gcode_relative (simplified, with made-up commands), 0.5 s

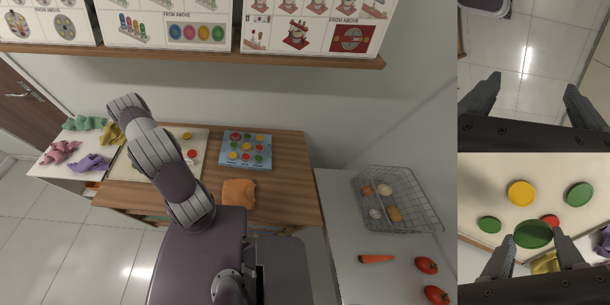R 438 -569 130, 31 -18 -93, 51 86 0, 56. L 323 432 191, 0 0 -100, 0 100 0, 94. Base. Head -86 57. Camera -53 -70 842, 4 -54 -84, -100 -7 0

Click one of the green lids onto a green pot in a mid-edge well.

T1 G91 G1 X-120.9 Y-16.2 Z0.0 A1.0 B1.3 C-5.8 S43.7
